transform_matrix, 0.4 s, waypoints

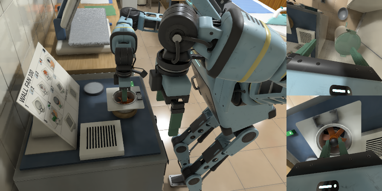R 443 -21 944, 0 0 -100, 6 100 0, 25. L 391 425 1250, 0 0 -100, 0 100 0, 110. Base. Camera 532 822 1630, -16 -76 -62, -98 17 4
right matrix: -0.998 0.062 -0.001 0.443 0.062 0.998 0.000 -0.021 0.001 0.000 -1.000 0.944; gripper: 0.025
left matrix: -1.000 0.000 0.001 0.391 0.000 1.000 0.000 0.425 -0.001 0.000 -1.000 1.250; gripper: 0.110
base: 0.000 0.000 0.000

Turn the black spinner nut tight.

right matrix: -0.580 0.814 -0.009 0.443 0.814 0.580 0.003 -0.021 0.007 -0.005 -1.000 0.941; gripper: 0.000
left matrix: -1.000 0.000 0.002 0.391 0.000 1.000 0.000 0.425 -0.002 0.000 -1.000 1.250
